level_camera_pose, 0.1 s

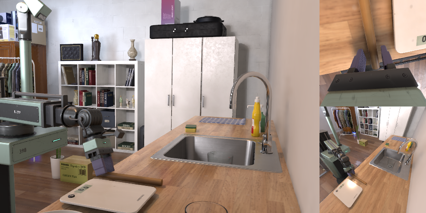R -179 317 925, 32 90 -30, -32 -19 -93, 41. Base. Camera 1252, 0 11 99, 100 -1 0
R455579481532590470468481407041 B500500500

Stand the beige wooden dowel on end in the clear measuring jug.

R455579481532590470468481407001
